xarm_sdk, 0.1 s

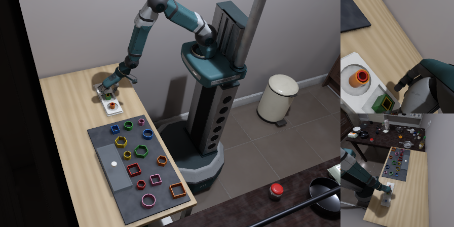R 555 -92 862, 3 -17 -99, 100 2 2, 28, tips 15 17 125, 15 76 126, 6 43 74. Base. Camera 1026 1269 2287, -37 -57 -73, -89 43 12
arm.set_servo_cartesian([554.6, -92.1, 862.0, 178.6, 9.8, 90.9])
arm.set_gripper_position(247)
arm.move_thumb(15.2, 16.9, 124.8)
arm.move_index(15.0, 76.4, 125.7)
arm.move_middle(6.3, 43.2, 73.8)
base.move(0.0, 0.0, 0.0)

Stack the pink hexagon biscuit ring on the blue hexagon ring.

arm.set_servo_cartesian([535.3, -46.3, 881.0, 178.0, 14.1, 100.9])
arm.set_gripper_position(240)
arm.move_thumb(15.2, 17.1, 124.8)
arm.move_index(15.0, 76.5, 125.7)
arm.move_middle(6.3, 43.2, 73.7)
base.move(0.1, 0.0, 0.0)
